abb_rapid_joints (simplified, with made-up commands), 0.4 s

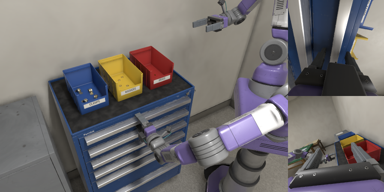R joints 27 0 -25 136 78 78 40, 363 -274 419, 76 65 -7, 63 -75 -17, 94. L joints 41 86 23 83 90 52 -94, 585 91 68, 71 -70 0, 0 0 100, 64. Torso joints 355. Camera 355 832 866, 20 -74 -64, -97 -26 0
T_ROB_R: MoveAbsJ [27.1,0.0,-25.1,135.6,78.0,78.1,39.8], v10, fine, tool0;
T_ROB_R: g_MoveTo 94.0;
T_ROB_L: MoveAbsJ [41.4,85.6,23.2,83.1,90.2,52.1,-93.7], v10, fine, tool0;
T_ROB_L: g_MoveTo 64.0;
Set_torso [355.4];

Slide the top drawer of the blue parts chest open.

T_ROB_R: MoveAbsJ [27.1,-0.1,-25.1,135.7,78.0,78.1,39.7], v10, fine, tool0;
T_ROB_L: MoveAbsJ [40.5,86.6,23.4,81.6,90.3,51.8,-93.3], v30, fine, tool0;
T_ROB_L: g_MoveTo 27.1;
